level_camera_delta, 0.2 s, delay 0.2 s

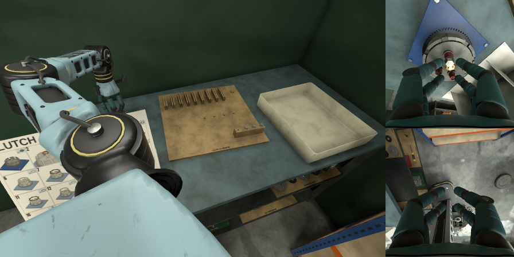R 462 364 -100, 0 100 0, 25 0 -97, 15, tips 19 -16 131, 19 15 131, -19 16 131, -19 -16 131. L -329 519 552, -2 98 -21, 80 -11 -59, 21, tips 19 19 131, 19 -19 131, -19 -19 131, -19 18 131. Base. Head 58 49. Camera 638, 0 75 66, 100 0 0

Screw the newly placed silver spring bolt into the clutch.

R500500500t500500500i500500500r500500500 L517500497500366500499t500500500i500500500m500501499r500500500 B500500500 E499500
